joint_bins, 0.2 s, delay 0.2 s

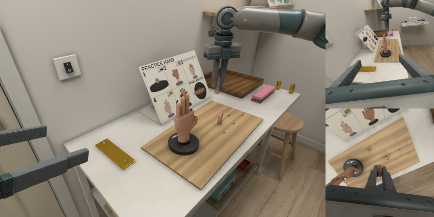R joints 121 54 -111 89 -73 95 69, 619 -416 223, 1 0 -100, -59 -81 0, 16. L joints 54 42 -12 102 -70 85 -29, 609 211 311, 18 -92 -36, -98 -19 0, 128. Torso joints 579. Base. Camera 257 271 555, 61 -61 -51, -72 -70 -3

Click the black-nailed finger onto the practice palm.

130 121 127 129 131 128 165 0 128 128 128 128 128 128 128 255 128 128 128 128
